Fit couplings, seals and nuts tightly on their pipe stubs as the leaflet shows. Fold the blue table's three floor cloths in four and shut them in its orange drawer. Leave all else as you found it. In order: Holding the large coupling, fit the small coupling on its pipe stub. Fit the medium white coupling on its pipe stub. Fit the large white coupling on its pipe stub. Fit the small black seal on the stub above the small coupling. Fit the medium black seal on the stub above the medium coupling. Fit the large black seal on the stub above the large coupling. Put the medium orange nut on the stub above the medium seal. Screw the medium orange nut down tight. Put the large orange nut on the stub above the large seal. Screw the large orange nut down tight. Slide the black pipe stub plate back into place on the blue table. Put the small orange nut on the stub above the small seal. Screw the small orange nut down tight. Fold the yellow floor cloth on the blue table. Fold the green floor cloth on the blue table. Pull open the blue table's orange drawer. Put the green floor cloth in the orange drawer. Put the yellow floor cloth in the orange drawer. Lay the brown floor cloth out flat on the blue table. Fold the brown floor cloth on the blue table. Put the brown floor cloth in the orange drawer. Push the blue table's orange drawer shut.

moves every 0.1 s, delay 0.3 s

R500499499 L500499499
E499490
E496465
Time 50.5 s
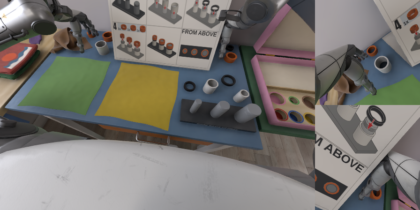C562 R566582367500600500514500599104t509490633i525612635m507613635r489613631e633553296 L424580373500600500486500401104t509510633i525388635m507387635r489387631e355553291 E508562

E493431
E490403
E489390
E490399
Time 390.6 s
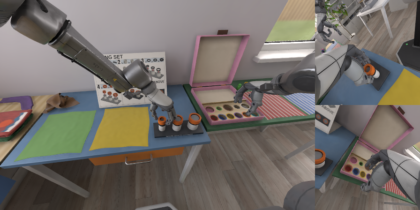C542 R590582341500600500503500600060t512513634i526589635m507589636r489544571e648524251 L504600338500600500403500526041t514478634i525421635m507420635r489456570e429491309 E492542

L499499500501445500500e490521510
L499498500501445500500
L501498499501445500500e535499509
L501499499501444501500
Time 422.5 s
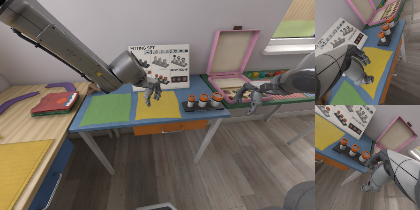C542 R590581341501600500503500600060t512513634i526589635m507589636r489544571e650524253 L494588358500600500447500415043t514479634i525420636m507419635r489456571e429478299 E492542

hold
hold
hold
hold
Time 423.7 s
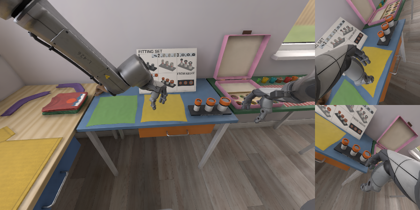C540 R598582333500600500511500599060t512513634i526589635m507589636r489544571e649525240 L503588357500600500441500419043t514479634i525420636m507419635r489456571e432478302 E496540

hold
hold
hold
hold
R481500509500499500500t500503500i500497500m500496500
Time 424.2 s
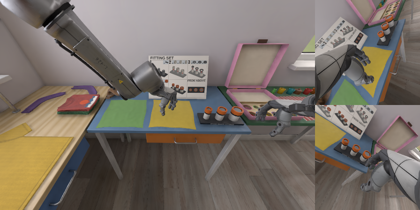C538 R604583326500600500517500599060t512513634i526589635m507589636r489544571e650525230 L512589356500600500436500423043t514479634i525420636m507419635r489456571e437479306 E500538

R463501518500497500500t501505500i500495500m500495500
R454501524500496499500i500495500m500495500
R454501524500497500500t501504500i500495500m500495500
R455501523501497500500t501504500i500496500
R456501523501497500500t500503500i499498500m500498499e478477556
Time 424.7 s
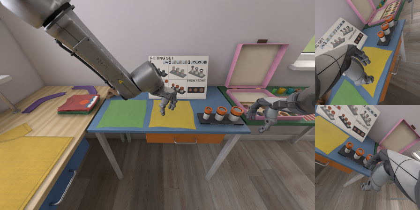C538 R595584332500600500514500599053t513516634i526585635m507585636r489544571e649521239 L511589356500600500436500423043t514479634i525420636m507419635r489456571e437479306 E500538

R458502525501497500500t501512498i499494499m500494498r500500498e475479554
R461502528501497501500t500501500i500499500m501500500r500500501e473483550 L498499502500499500500
R466503530501497501500i500501500m500502500 L494502518500494500500
R472503533m500503501r500500501 L489504536500488500500
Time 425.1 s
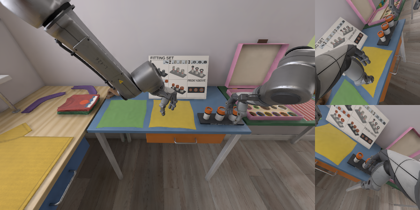C538 R577585342501600500510500599044t514521634i525581635m507580635r489544571e642510263 L512589356500600500436500423043t514479634i525420636m507419635r489456571e437479306 E500538

R478504538i500501500 L486505545500485500500
R483504541 L486504547501484499500
R486504542 L487504546501484499500e512515512
R487504543501500500500e476504532 L486504546501484500500e511518514
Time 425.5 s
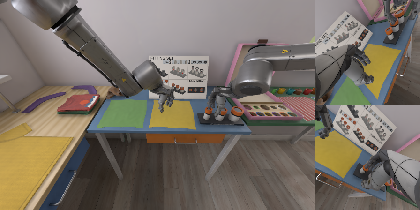C538 R563586355500600500507500600043t514521634i525580635m507581635r489544571e631505282 L509590366499600500445499417043t514479634i525420636m507419635r489456571e440480307 E500538

R488504544 L486506545501484500500e511521516
R489504544 L487508543501485500500e508525519
R489506543 L489512536501487501500e500530521
R490508542 L491515530501490501500e493532522
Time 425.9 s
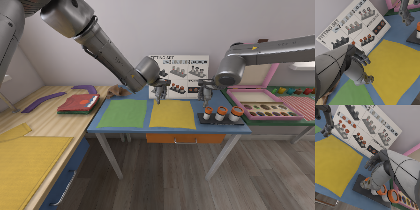C538 R557588373500600499507501600043t514521634i525580635m507581635r489544571e621506296 L503592385500600499465499406043t514479634i525420636m507419635r489456571e445485311 E500538

R492512537 L493517524501493500500e491533521
R494515530 L494518520501494500500e492533519
R497518523 L495519518501494500500e494534518
R499520519 L496520518501494500500e494536517
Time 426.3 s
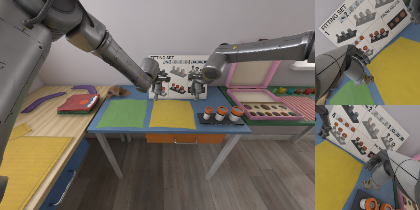C538 R553592391500600499507501600043t514521634i525580635m507581635r489544571e611510307 L499598400500600499481499402043t514479634i525420636m507419635r489456571e446495318 E500538

R500523517 L496521517501495500500e494537516
R500525517 L495521516501495500500e496536514
R499525516 L496513510e498524509
R499523515
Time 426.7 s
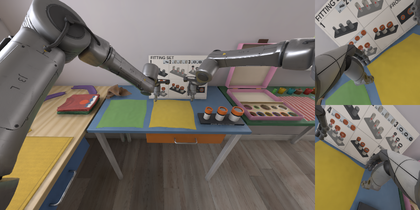C538 R551600401500600500507500600043t514521634i525580635m507581635r489544571e605516315 L498607408500600499490499401043t514479634i525420636m507419635r489456571e443507325 E500538

R499513508
R500504502
hold
hold
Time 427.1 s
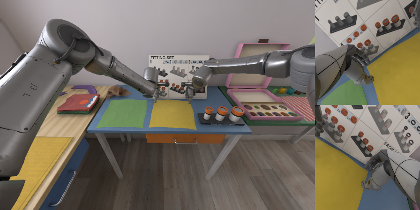C538 R551611408500600500507500600043t514521634i525580635m507581635r489544571e601524320 L497612412500600500493500400043t514479634i525420636m507419635r489456571e442516328 E500538

R499504500 L499505500
R499509502 L500510502e499517505
R499512503 L500512503e497521506
R500511502 L499511502e496520506
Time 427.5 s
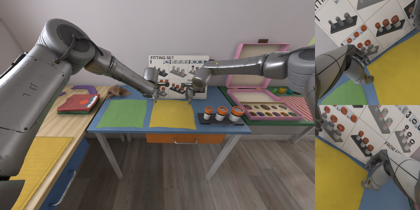C538 R551611408500600500507500600043t514521634i525580635m507581635r489544571e600525320 L497611412500600500493500400043t514479634i525420636m507419635r489456571e441516328 E500538

R499507500 L498508500
R499504499 L499504499
R499503499 L499504499
R500503499 L500504499
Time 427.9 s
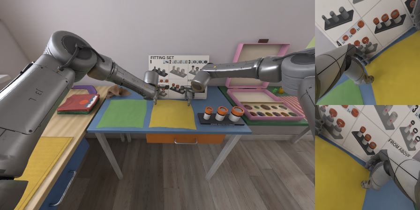C538 R551617409500600500507500600043t514521634i525580635m507581635r489544571e599528322 L497617413500600500493500400043t514479634i525420636m507419635r489456571e440522330 E500538

R500502499
hold
Li501499500
Lm499500500
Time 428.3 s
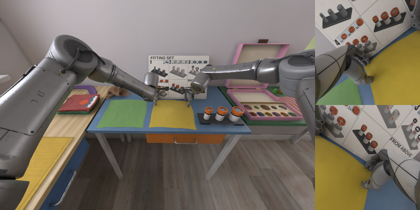C538 R551618410500600500507500600043t514521634i525580635m507581635r489544571e599530322 L497618414500600500493500400043t514479634i525420636m507419635r489456571e440524331 E500538

Rt500502500i500499500m500498500 Lt500498500i501501500m499502500
R499500498t500504500 L499501498t500496500i500502500
R499500497t501513498i500494499m500494498r500500498 L499501497t501488498i499506499m500505499r500500498
R500500496t502524494i499488498m499489497r500500497 L499501496t502477495i499512498m500510497r500500497
R500500497t503532489i498483496m499484495r500500497 L499501496t503469490i498516496m500515495r500500497
R499500497t502525491i498486497m499487496r500500497 L499500496t502477492i499514497m500513496r500500497
R498499496t499510497m500492499r500500497 L499499496t499491497m500507499r500500497
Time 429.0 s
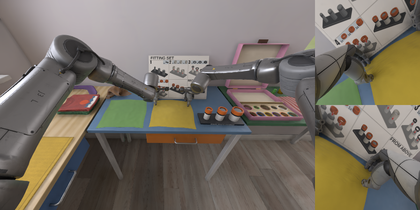C538 R551618409500600501507499600031t515530633i525576635m507576634r489544570e599529322 L497618413500600500493500400031t515471633i525424635m506423634r489456570e440524331 E500538

R499498496t497497503i500497501m500498502r500500497 L499498496t498501501i500503500m500502501r500500497
R499498496t497494504i501499501m501500502 L499499496t498503502i500502500m500500501r500499497
R499499496t497491504i501501501m500503502r500500501 L499499496t498506503i500501501m500499502r500499497
Rt497487505i501503501m500505502r500500504 L499499496t498506503r500499497
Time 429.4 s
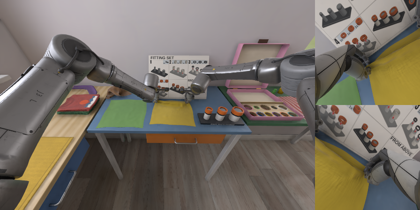C538 R551619408500600500507500600000t520553626i524563632m506561631r489544566e599529322 L497619412500600500493500400000t519451628i525436633m506436632r489456566e439524331 E500538

R499499497t497485505i501505502m500506503r500500506 L499499496t498506503i500499501
R499499496t498491503i501503502m501502502 L499500496t499502501i500501500m500501500r500499499
R499499496m501501501 L499500497t499500500
R499500497t500500501m500499501 L499500497t500497499i500502500m500502500
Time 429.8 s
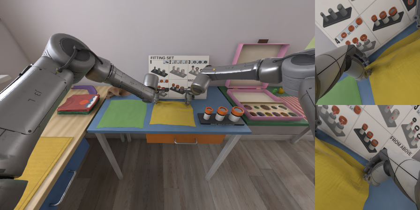C538 R551619407500600500507500600008t517541632i525564634m506565634r489544568e600529322 L497619411500600500493500400006t517457632i525436634m507435634r489455562e438523331 E500538

R499501497t500503500i500498500m500499500 L499500497t500491497i500505499m500504499r500500501
R499501496t501513497i499494498m499494498r500500498 L499500496t501482493i499509497m500508497
R499501495t503527489i498486495m499487494r500500497 L499500496t503472486i498515494m499514493
R499500495t505537480i497480491m499481490r500500497 L499499496t504469482i497517492m499515492r500499499
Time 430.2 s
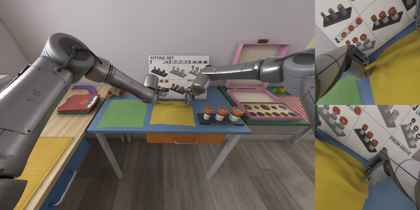C538 R551618406500600501507499600015t516536634i526567636m507567636r489544571e600528321 L497619410500600500493500400004t517457632i525438634m507437634r489454562e438523331 E500538

R500499496t504534480i497482492m499483491r500500497 L499499496t504469482i496518492m499514493
R500499497t504533480r500500497 L499500496t504468482i496519492r500499498
Rt504532481i495482492r500500497 Lt504469482i497520492
Rt504531481i496481492m499485492r500501497 Lt504469481i498522491m501511494
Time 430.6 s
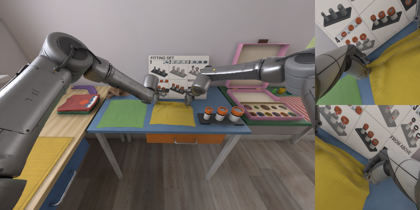C538 R550619405500600500507500600000t518548631i526560634m507558632r489544568e600528321 L497619409500600500493500400000t518452631i525439634m506443631r489454562e437523330 E500538

Rt503530482i497478491r500501497 Lt504468481m501511494
R499500499t503530482r500501497 Lt504468481m501511494
Rt503526483m500486492 L499500499t504467481m500514493
Rt502524484i493481491m500496499r500501498 Lt504467480i490518492
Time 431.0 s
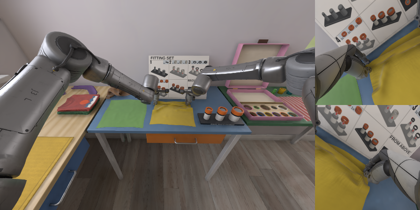C538 R551618405500600500507500600000t519552630i526561635m506557632r489545564e601527321 L497619408500600500493500400000t519451630i528440635m504446631r489453560e437523330 E500538

Rt502524485m500498501r500501499 Lt504467480
Rt502524485i492480491 Lt504467480m500515491
Rt502524485i492479491m500499500 Lt504468480i489519491
Rt502524484m500498499 Lt504468480m500514491
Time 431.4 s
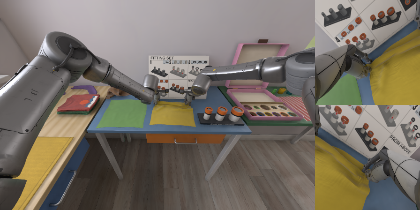C538 R551619405500600500507500600000t521559627i529559635m505542625r489546561e601527321 L497619408500600500493500400000t519449630i532442634m505446632r489453560e437523330 E500538

Rt502524484i492477490 Lt504468480i489520491m500515491
Rt503525483i494473488m500498499 Lt504468480
Rt503525483i495472487 Lt504468481
Rt503525483 Lt504468480i490522490
